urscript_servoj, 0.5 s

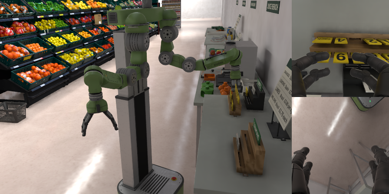R joints 80 0 79 34 120 148 -11, 159 -659 1066, 0 0 -100, 64 77 0, 126, tips 18 -74 147, 18 74 147, -18 74 147, -18 -74 147. L joints 14 -7 68 50 49 -133 -37, 531 314 1005, 9 3 -100, -31 95 0, 41, tips 18 29 131, 18 -28 131, -18 -29 131, -18 28 131. Torso joints 813. Base. Camera 930 -1438 1601, -51 79 -34, 85 53 -4
servoj([1.4047, -0.0012, 1.3764, 0.5906, 2.0941, 2.5808, -0.1898]) # right
rq_move(0) # right
set_thumb([0.018, -0.074, 0.147]) # right
set_index([0.018, 0.074, 0.147]) # right
set_middle([-0.018, 0.074, 0.147]) # right
set_ring([-0.018, -0.074, 0.147]) # right
servoj([0.2527, -0.1272, 1.1919, 0.8654, 0.8539, -2.3273, -0.6463]) # left
rq_move(172) # left
set_thumb([0.018, 0.029, 0.131]) # left
set_index([0.018, -0.028, 0.131]) # left
set_middle([-0.018, -0.029, 0.131]) # left
set_ring([-0.018, 0.028, 0.131]) # left
set_torso([0.813])
set_base([0.000, 0.000, 0.0000])

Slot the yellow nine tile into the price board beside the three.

servoj([0.2553, -0.1252, 1.1301, 0.8827, 0.8079, -2.2559, -0.6957]) # left
